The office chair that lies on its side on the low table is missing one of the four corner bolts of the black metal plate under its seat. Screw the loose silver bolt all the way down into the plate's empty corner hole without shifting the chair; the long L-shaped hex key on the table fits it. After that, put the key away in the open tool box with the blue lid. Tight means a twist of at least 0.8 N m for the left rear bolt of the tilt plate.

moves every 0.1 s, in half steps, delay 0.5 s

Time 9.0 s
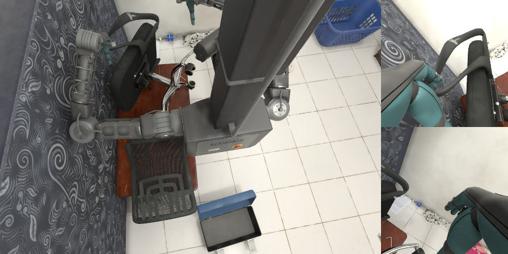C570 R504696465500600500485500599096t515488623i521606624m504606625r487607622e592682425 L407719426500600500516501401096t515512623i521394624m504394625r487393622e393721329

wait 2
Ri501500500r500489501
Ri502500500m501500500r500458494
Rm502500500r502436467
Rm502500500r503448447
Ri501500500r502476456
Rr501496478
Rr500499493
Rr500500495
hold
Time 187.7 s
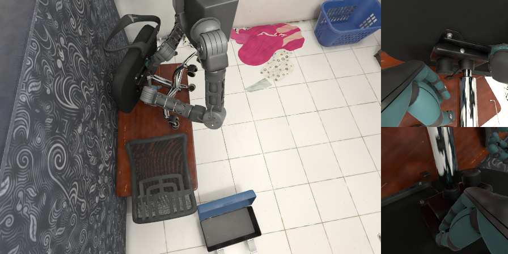C570 R440789467446543572469569435000t515537624i517556626m506544571r490540563e495762532 L453793421553563558583446483022t515471624i521434626m504434625r488434622e532746354

R503494513418492530500t500509497i501492497
R503496513416492531500t500510497i501490497m500500499r500501499
R502498512416492531500t501510497i501488496m500501498r500501498
R501500510419492531500t501511496i502486495
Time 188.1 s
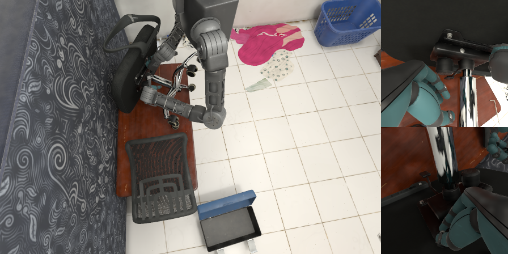C570 R440789467445545571469567433000t515536625i516556626m506544567r490540559e496762533 L453793421553563558583446483022t515471624i521434626m504434625r488434622e532746354

R499502511427492528500t502512496m500501498e500444575
R501504510434492524500r500500499e497460549
R501504510437492524500e479476531
R499506508435492526500m500500499e458494515
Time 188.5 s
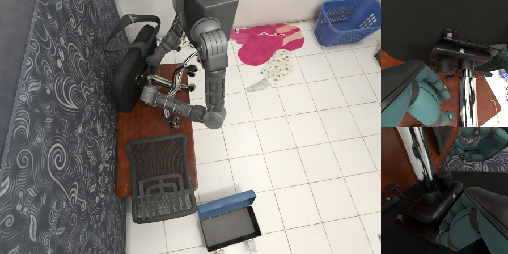C570 R440789467432562540464519409000t515537624i516557626m506544566r490542558e498753559 L453793421553563558583446483022t515471624i521434626m504434625r488434622e532746354

R499506508431494527500
R499508508425494529500
R498510507418492530500
R498510507416490531500
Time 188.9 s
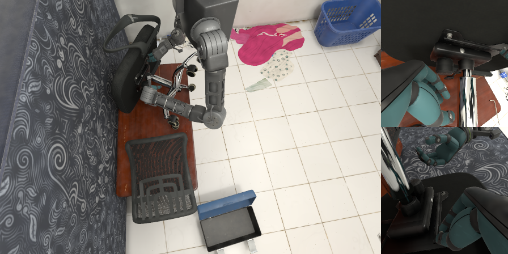C570 R440789468419559503470464411000t515536624i516556626m506545564r490543557e497742575 L453793421553563558583446483022t515471624i521434626m504434625r488434622e532745354

R497512505416490531500
R495514504415492529500
R496514501419494528500
R497508500447498518500
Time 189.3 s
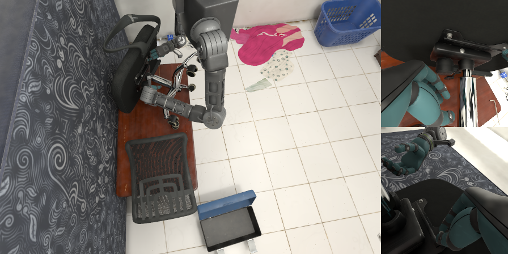C570 R440789468411538475485423437000t515536624i516556626m506545563r490543556e489744575 L453793421553563558583446483022t515471624i521434626m504434625r488434622e532745355

R497504500478500508500
hold
Rt502508498i502490497
Rt501507498i501492498
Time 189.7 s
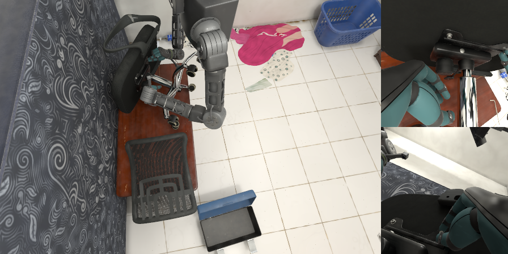C570 R440790469410497457507401491000t515537624i516556626m506545563r490543556e484755558 L453793421553563557583446483022t515471624i521434626m504434625r488434622e532745354

R497500503t500502499i500497499
Rt500499500i500501500
R496500501t500497500i500503500
Rt500495500i499505499
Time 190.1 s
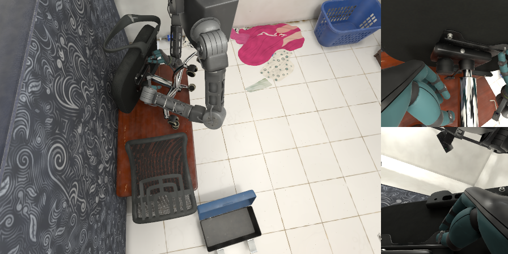C570 R440790468412479457516402514000t515537624i516556626m506545563r490543556e483759546 L453793421553563558583446483022t515471624i521434626m504434625r488434622e532745354

Rt500491500i499509499m500498503r500498504
Rt500494500i499509498m500499504r500499505
Rt500497500i499505499m500500506r500499506
Ri499500500m500500504r500499506
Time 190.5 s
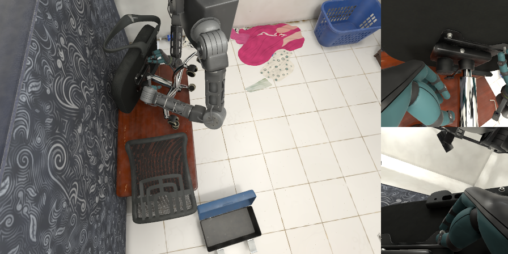C570 R440790468412479458516402514001t515535624i516558627m506545563r490543556e483759546 L453793421553563558583446483022t515471624i521434626m504434625r488434622e532745355

R504500499i500498501m500498505r500499505
R506500498506502498500m500498504
R506496498537504485500
R506490498569508473500m500500502
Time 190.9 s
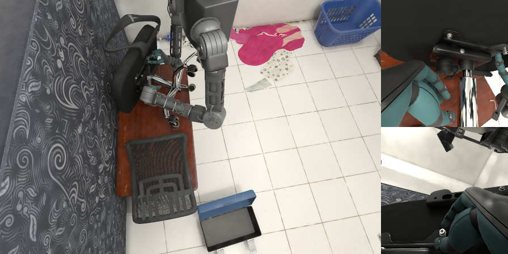C570 R440790469412480458516402514012t515528624i515567625m507544566r490541560e483759546 L453793421553563558583446483022t515471624i521434626m504434625r488434622e532745354

R505488503594508466500m500501502
R503486500604510462500
R500488494598508465500
R502488490582506470500e548454554
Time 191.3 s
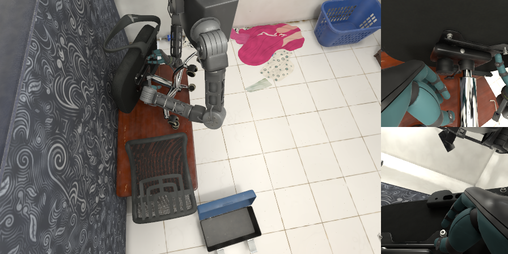C570 R440790468411482458515402511011t515528624i515566626m507542572r490540566e483759547 L453793421553563558583446483022t515471624i521434626m504434625r488434622e532745355

R502492490569504473500e567472524
R502494493563504476500
R500494494562506477500
R496494493559506480500e539512472
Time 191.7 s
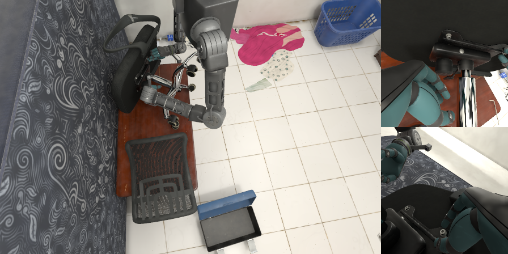C570 R441790468410534473487419442011t515528624i515566626m507543574r490540566e489745573 L453793422553563558583446483022t515471624i521434626m504434625r488434622e532745355

R495496491559504480500e491528468
R495498491561504480500e453544459
R494500492575506474500e448562426
R497504490587508466500e469572382
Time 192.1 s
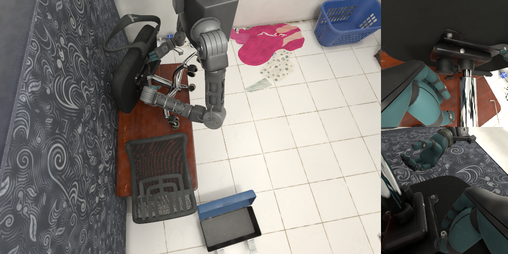C570 R441790468417555495474452416011t515528624i515566626m507543574r490540566e499741576 L453793421553563558582446483022t515471624i521434626m504434625r488434622e532746354

R494506487598510462500
R494506487606510458500
R494502490581508469500
R496500495540504485500
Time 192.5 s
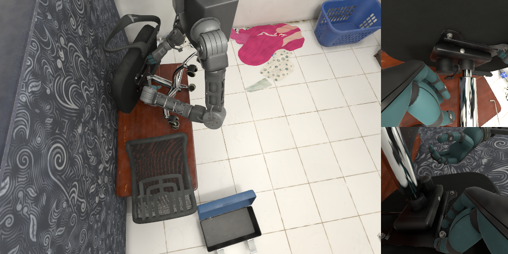C570 R440789467425562523466494406011t515528624i515566626m507543574r490540566e500746569 L453793421553563558583446483022t515471624i521434626m504434625r488434622e532746354

R500502506512502495500
hold
hold
Rt500502500i500496500
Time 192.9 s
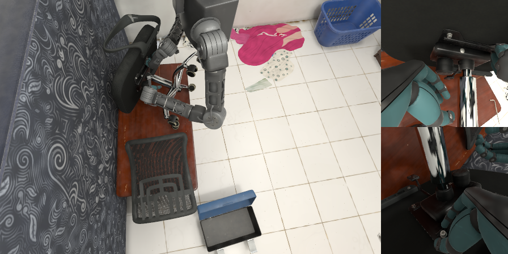C570 R440789467443548567468562429011t515528624i515566626m507543574r490540566e496760541 L453793421553563557582446483022t515471624i521434626m504434625r488434622e532745354

Rt500505500i500493500
R500500503t500505500i501493500
Rt500505500i501493500
Rt500505500i501493500
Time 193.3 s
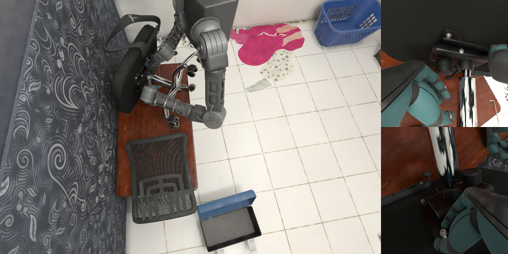C570 R440789467446543572469570435011t515528624i515566626m507543574r490540566e495762531 L453793422553563558582446483022t515471624i521434626m504434625r488434622e532745355

Rt500504500i500498499
Rt500505500
Rt500504499i501492498
Rt500508497i502487497m500500498r500500498
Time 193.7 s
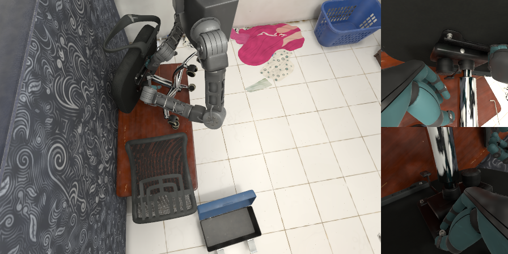C570 R439789467446543572469570435003t515533624i516559626m507543574r490540566e495762532 L453793421553563558583446483022t515471624i521434626m504434625r488434622e532745355

Rt501510496i503483495m500500497r500500497
Rm500500497
Rt500510496m500500497r500500497
Rm500500497r500500497
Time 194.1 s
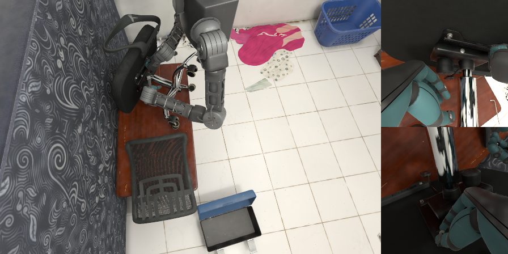C570 R439789467446543572469570435000t515536625i516558626m507543574r490540566e495762532 L453793421553563558583446483022t515471624i521434626m504434625r488434622e532745354

Rm500500497
R498498501498500501500t500507498i501488496m500500497r500500497
R500496503476498509500t500504499i500492497m500500497
R502494506446496522500m500501498r500501498
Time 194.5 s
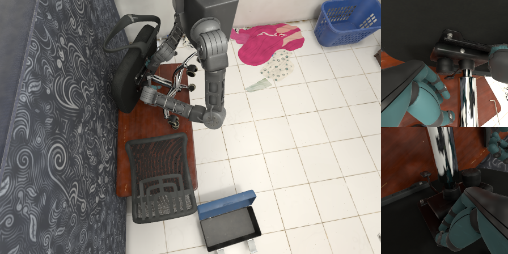C570 R439789467446543572469570435000t516536624i517556626m507543571r490540563e495762532 L453793421553563558583446483022t515471624i521434626m504434625r488434622e532745354

R503492510424492530500i501493498
R503492513416492531500t500507498i501492497r500501500
R502494512416492531500i502490497
R501498510418492530500t501507498i502488496m500500499r500501499
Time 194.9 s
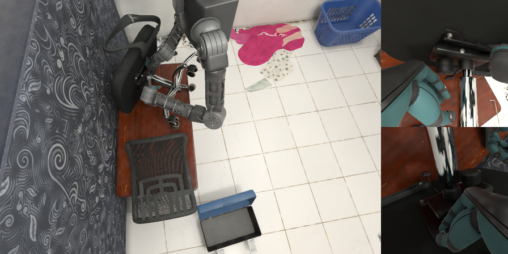C570 R439789467446544572469568434000t515536624i516556626m507543567r490540559e495762532 L453793421553563558583446483022t515471624i521434626m504434625r488434622e532745355

R502500512424492530500t500509497i502487495m500501498
R502502512431492527500t501511496i502487495r500501498e503452563
R501502510435492526500i502486495
R501504510437494524500m500500499
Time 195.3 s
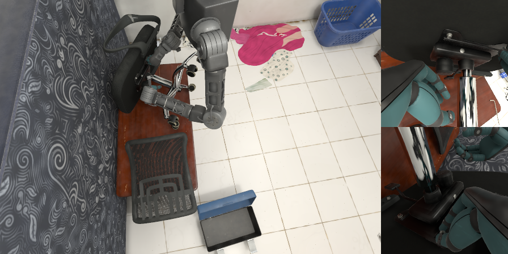C570 R440789467432562540464520409000t515536624i516557626m507544566r490541558e497755555 L453793421553563558583446483022t515471624i521434626m504434625r488434622e532745355

R501504510435494526500
R499506508429494528500
R499508508422492529500
R499510508416492531500
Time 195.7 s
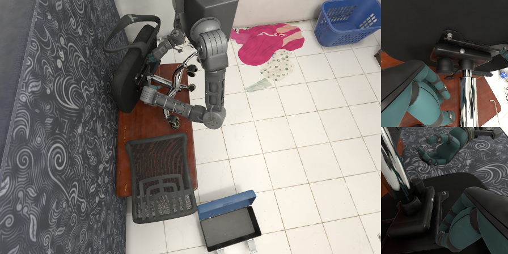C570 R440789468420559504470465411000t516536624i517555626m507545564r490543557e496743574 L453793421553563558583446483022t515471624i521434626m504434625r488434622e532745354

R499510508415492532500
R500512506415492532500
R497514505415492529500
R497512503431494524500
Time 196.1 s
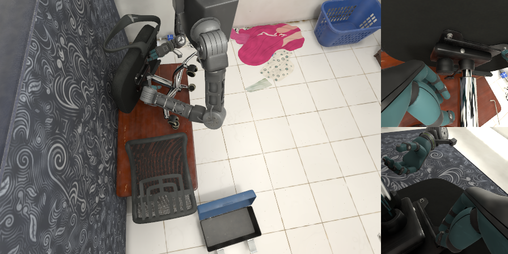C570 R440789468411539476485424436000t515536624i517555626m507545563r490543556e490743576 L453793421553563558583446483022t515471624i521434626m504434625r488434622e532745354

R498506501462496514500t501509498i501488496
Rt502510497i502487495
Rt503509498i502489496
R498502504t502508498i502490497
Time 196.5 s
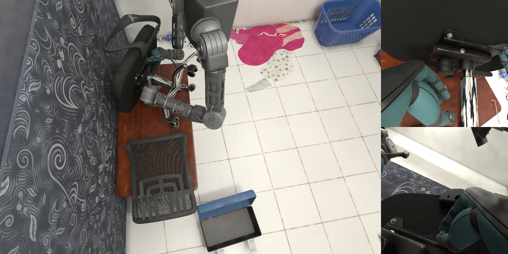C570 R440790468409497458508401490000t515536624i517555626m507545563r490543556e485753561 L453793421553563557583446483022t515471624i521434626m504434625r488434622e532745354

Rt500504499i500494498
Rt499500500i499499500
Rt499498500i499501500
Rt500496500i500503500
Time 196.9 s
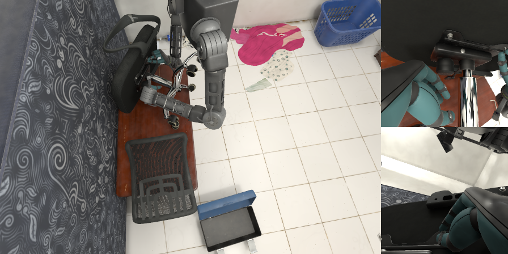C570 R440790468412479457516402515000t515536624i516555626m507545563r490543556e483759546 L453793421553563557583446483022t515471624i521434626m504434625r488434622e532745354

Rt500491500i499511499m500500502r500499502
R497500503i499510498m500498504r500499505
Rt500497500i499508498m500497505r500499505
Ri500501499m500500505r500499506
R502500499i500498500m500500504r500499505
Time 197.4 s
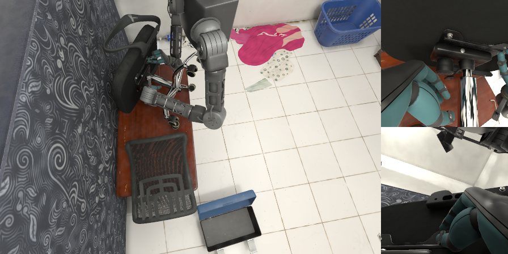C570 R440790468412479458516402514001t515535624i516557627m507545563r490543556e483759546 L453793421553563558583446483022t515471624i521434626m504434625r488434622e532746354

R503500497r500499504
R506498498516502494500m499500502
R506494498551506480500m499500502
R506490500581510469500m500500502
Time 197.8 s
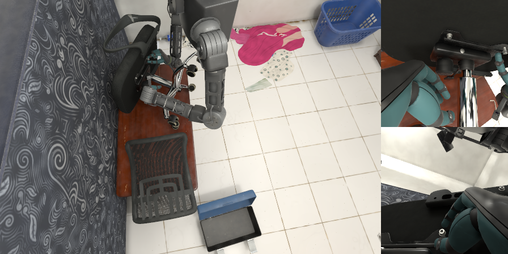C570 R440790469412480458516402514012t515528624i515567625m507543567r490542560e483759546 L453793421553563558583446483022t515471624i521434626m504434625r488434622e532746354

R504486502598510465500m500500502
R502486496603510464500m500500502
R501488492592508467500
R501490489578506471500e557462541
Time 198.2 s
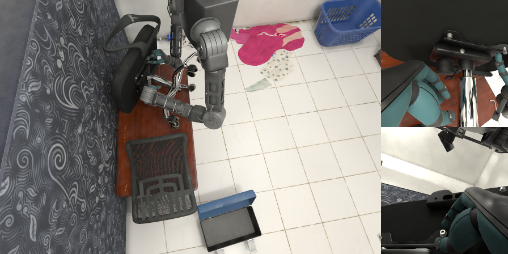C570 R440790468411482458515402511010t515529624i515566625m507543571r490540566e483759548 L453793421553563558583446483022t515471624i521434626m504434625r488434622e532746355

R501492492569504473500m500501501e573478515
R502494493565506474500e577492493
R499494493562506477500e554506478
R496494493559506480500e514520470
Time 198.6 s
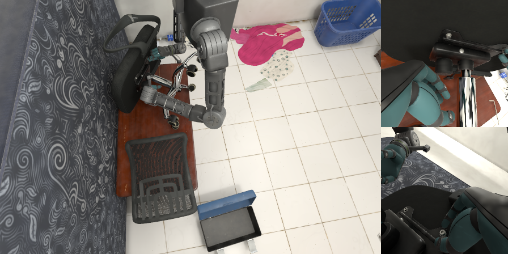C570 R440790469409528469491414450010t515529624i515565625m506543573r490540566e487747571 L453793422553563558583446483022t515471624i521434626m504434625r488434622e532746355

R495498491559504480500e472536463
R495500491568506475500e457554439
R495502491581508469500e475566401
R495504488591508465500e495572360
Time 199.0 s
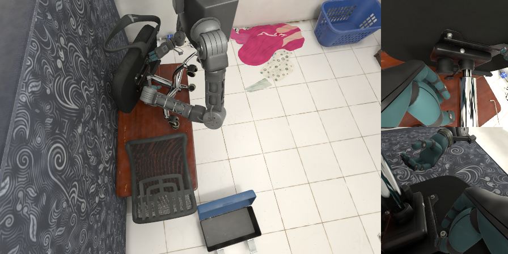C570 R441790468417555495474453416010t515529624i515565625m506543574r490540566e500741575 L453793421553563558582446483022t515471624i521434626m504434625r488434622e532746354

R494508487601508462500
R493506488597508463500
R496500493560506476500
hold
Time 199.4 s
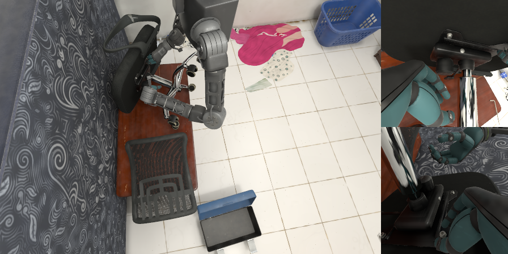C570 R440789468426563525465496406010t515529624i515565625m506544574r490540566e498748567 L453793422553563558583446483022t515471624i521434626m504434625r488434622e532746354

hold
R501502507502500499500
hold
hold
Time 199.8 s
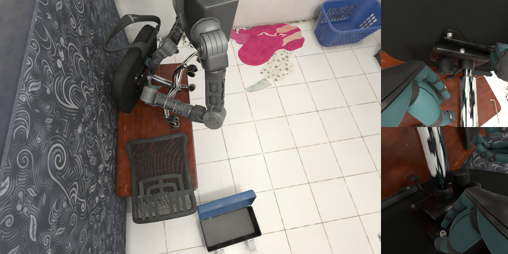C570 R439789467443548567467561428010t515529624i515565625m506544574r490540566e496761537 L453793421553563557582446483022t515471624i521434626m504434625r488434622e532746354

R499500498t500504500i500496500
hold
Rt500504500
R499500498t500504500i500496500
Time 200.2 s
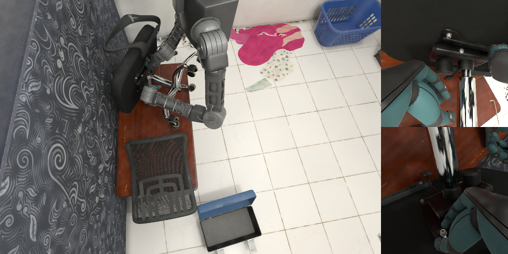C570 R440789468446543572469570435010t515529624i515565625m506544574r490540566e496762531 L453793422553563558582446483022t515471624i521434626m504434625r488434622e532746355

Ri500496500
Rt500504500
Rt500499500i500496500
hold
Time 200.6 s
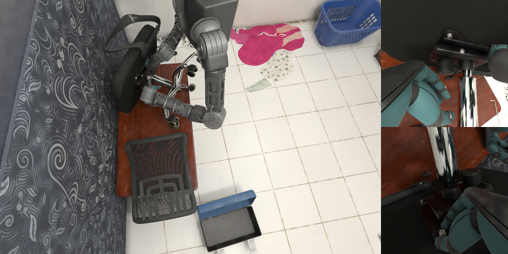C570 R439789467446543572469570435006t515532624i515563625m506544574r490540566e496762531 L453793421553563558583446483022t515471624i521434626m504434625r488434622e532746354

Rt501504499i501496499m500500499
Rt501506498i501496498m500500497r500500497
hold
Rt500506499i501496499m500500497r500500497
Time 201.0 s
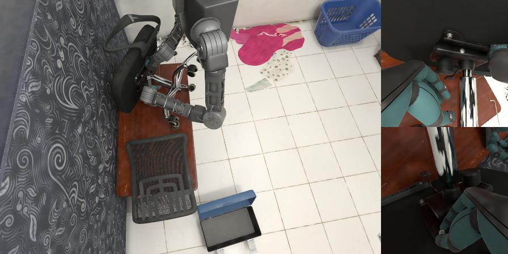C570 R439789467446543572469570435001t515535625i516559626m506544574r490540566e496762531 L453793421553563558583446483022t515471624i521434626m504434625r488434622e532746354

Ri501495499m500500497r500500497
Rm500500497
R500500503491500505500m500500497r500501498
R501496504460496515500m500500497r500501498
R502494509432494525500t500506498i500495498
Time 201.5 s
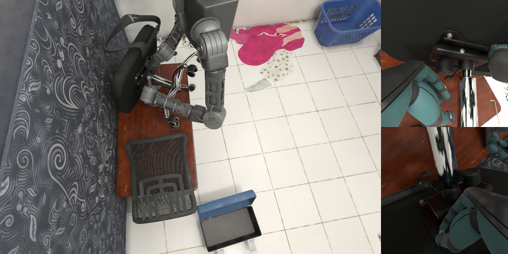C570 R439789467446543572469570435000t516536624i516557625m506544571r490540563e496762531 L453793421553563558583446483022t515471624i521434626m504434625r488434622e532746354

R503494513418492530500t500508497i500495498m500500498r500501498
R503496513416492531500t501509497i501493497m500500498r500501498
R503498510416492531500t501509497i501491497m500500497e487430637
R501500510419492531500t501510497i501489496r500501498e495432609
R501502510427490528500m500501498e502444577
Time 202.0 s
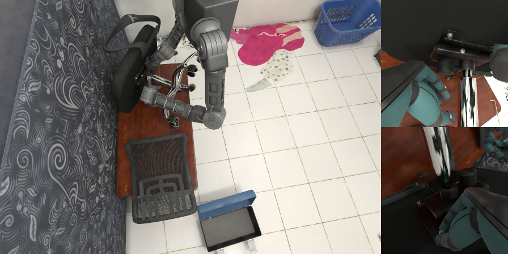C570 R439789467444548567467561428000t515535625i517556625m506544568r490541560e497761536 L453793421553563557583446483022t515471624i521434626m504434625r488434622e532746354

R502504509432492525500i502491497e500462550
R501504507437492524500
R500504506435492526500
R498504507432494525500
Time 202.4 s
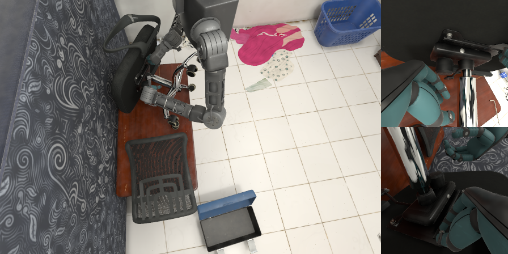C570 R440789468429563531464505407000t515537624i516557625m507544565r490542558e497750564 L453793421553563558583446483022t515471624i521434626m504434625r488434622e532745355

R500506506424494527500
R498508504418492530500
R498510504415490532500
R497510503415492532500
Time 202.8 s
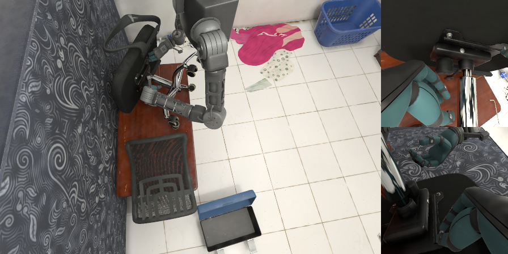C570 R440789468417556497473455415000t515537624i517557625m507545563r490543556e496742576 L453793421553563558583446483022t515471624i521434626m504434625r488434622e532746354

R496512501414492531500
R496512498418492530500
R496508498444496521500
R497502497475500508500t503509497
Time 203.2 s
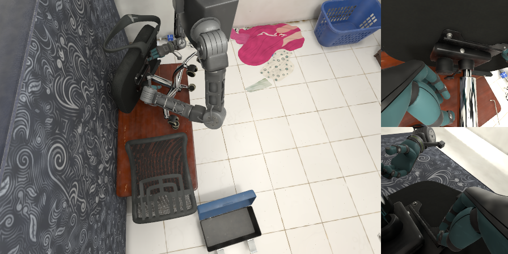C570 R440790469409525466493412454000t515537624i517557625m507545563r490543556e486748569 L453793421553563558583446483022t515471624i521434626m504434625r488434622e532746354

Ri501489496
Rt503507498i500491497
hold
hold
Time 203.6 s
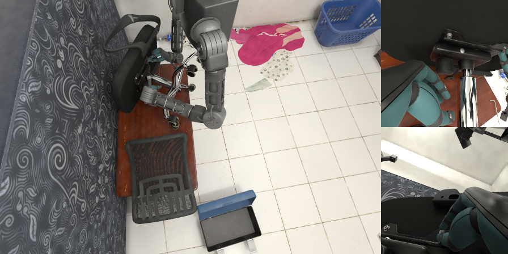C570 R440790469411488457512401503000t515537624i517557625m507545563r490543556e484757552 L453793421553563557583446483022t515471624i521434626m504434625r488434622e532746354

Rt500504499i501495499
R497500503t499500500i501500500
Rt499498500i500502500
Rt499496500i499504500
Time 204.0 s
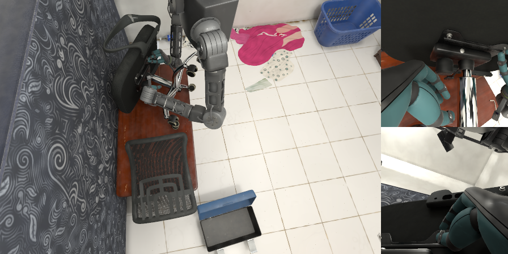C570 R440790468412480458516402514000t516537624i516557625m507545563r490543556e483759546 L453793421553563558583446483022t515471624i521434626m504434625r488434622e532746354

Rt500494500i499506500m500500502r500499502
R498500501t500494500i499507500m500498504r500499505
Ri499504500m500497506r500497506
Rt499498500m500500505r500498506
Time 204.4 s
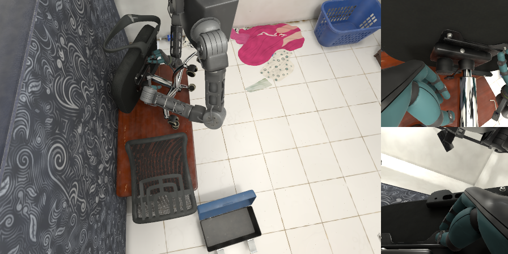C570 R440790468411480458516402514000t516537624i516557626m507545563r490543556e483759546 L453793421553563558583446483022t515471624i521434626m504434625r488434622e532746354

R502500499m500500504r500499505
R504500499
R507498496516502494500m500500502
R507494496550506482500m500500502r500500501
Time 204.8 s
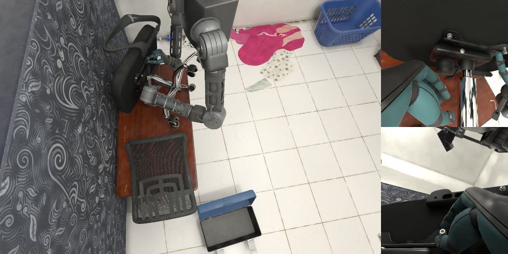C570 R439790469411480458516402514008t516531624i516563625m507545565r490542558e483759546 L453793421553563558583446483022t515471624i521434626m504434625r488434622e532746354

R506490500581508469500
R503486503598510465500m499500502
R502486499604510462500m499500502
R501488492592506467500
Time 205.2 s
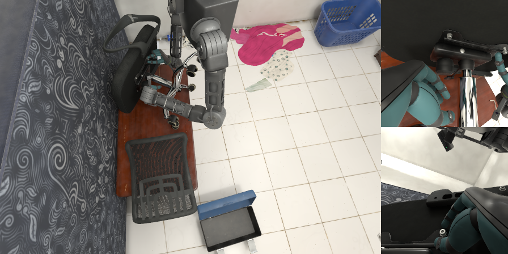C570 R440790468411480458516402514010t515529624i515565626m507543570r490540565e483759546 L453793421553563558583446483022t515471624i521434626m504434625r488434622e532746354

R503490487575504471500e556462539
R501492492566506476500e573478512
R500494494563506476500
R498494494560504478500e563504479
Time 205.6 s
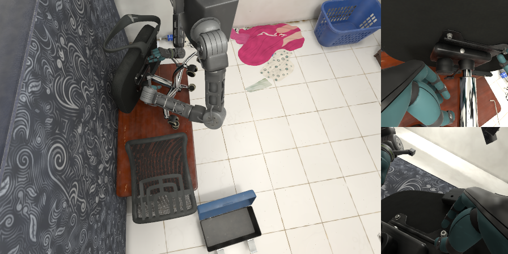C570 R440790468408516463497406467010t515529624i515565626m507543572r490540566e486750566 L453793422553563558583446483022t515471624i521434626m504434625r488434622e532745354

R496494493559504480500e522520471
R496496493559506480500e479534465
R495500491566506476500e445550447
R494502490579508470500e454566408
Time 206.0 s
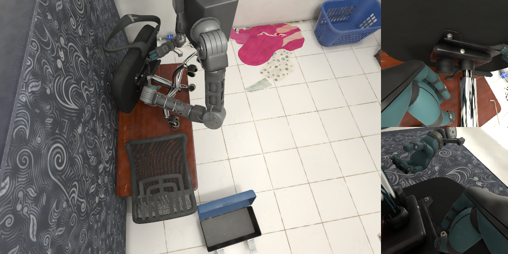C570 R441790468414550488477441422010t515529624i515565626m506543574r490540566e497742576 L453793421553563558583446483022t515471624i521434626m504434625r488434622e532745354

R495504488591508465500e481574365
R494506487603508461500e494570328
R495506488600508461500e486554324
R495500491565506474500e486528384
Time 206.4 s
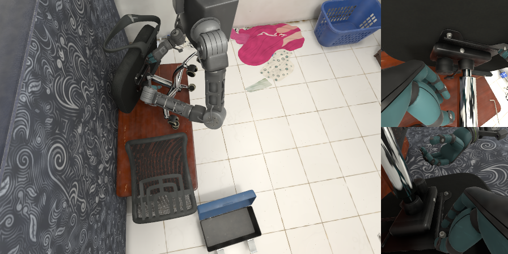C570 R441789467423562515467481407010t515529624i515565626m506543574r490540566e502745571 L453793421553563558582446483022t515471624i521434626m504434625r488434622e532746354

R497500500525504489500
R501502507506502498500
R502502506
hold
